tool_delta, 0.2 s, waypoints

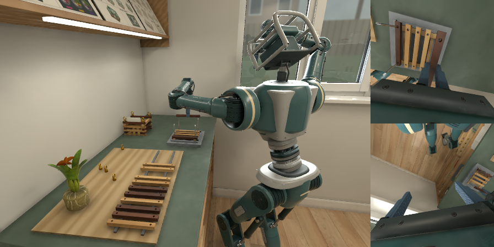R 448 93 1218, 0 100 0, -89 0 -46, 110. L 12 401 1288, 1 100 -2, 18 2 98, 15. Base. Camera 550, -1 34 94, 100 2 0

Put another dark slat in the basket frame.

R500500500 L500501506502498500485 B500500500
